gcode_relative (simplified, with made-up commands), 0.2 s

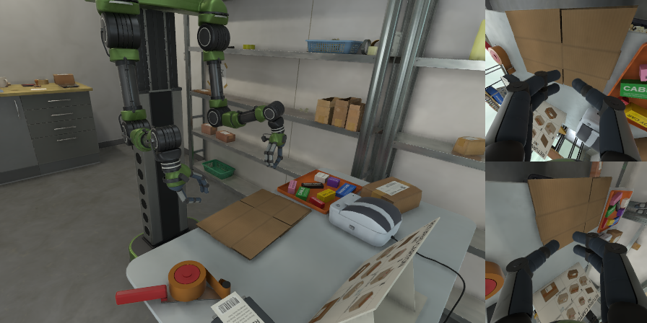R 511 -199 191, 16 65 -75, -14 76 63, 20, tips 0 -19 146, 12 18 146, -12 18 146. L 509 204 190, 21 -46 -86, 4 89 -46, 18, tips 0 18 145, 12 -17 146, -12 -17 146. Base. Camera 1181 -697 666, -64 67 -39, 71 70 4

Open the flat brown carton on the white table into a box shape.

T1 G91 G1 X11.6 Y-7.1 Z-20.0 A0.0 B0.0 C0.0 S20.6
T2 G91 G1 X8.2 Y8.2 Z-21.5 A0.0 B0.0 C0.0 S17.2
